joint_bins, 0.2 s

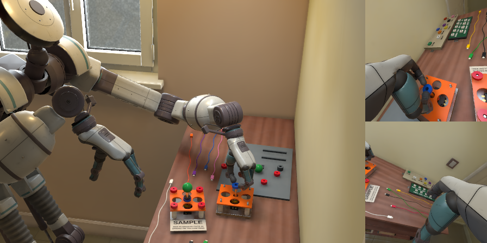R joints 83 65 -30 126 -112 98 -135, 618 -331 319, 0 0 -100, 100 0 0, 119, tips 21 -14 152, 30 130 154, 6 130 155. L joints 78 32 -43 92 56 -75 12, 832 109 92, -4 -7 -100, -87 50 0, 9, tips 24 -36 133, 27 -75 135, 9 -56 82. Torso joints 465. Base. Camera 1216 -1279 1059, -35 82 -45, 92 40 1

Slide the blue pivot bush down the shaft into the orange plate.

128 128 128 128 128 128 128 255 128 128 128 128 128 128 128 128 128 128 128 128 127 128 128 128 0 128 127 127 128 129 128 128 128 126 128 128 128 128
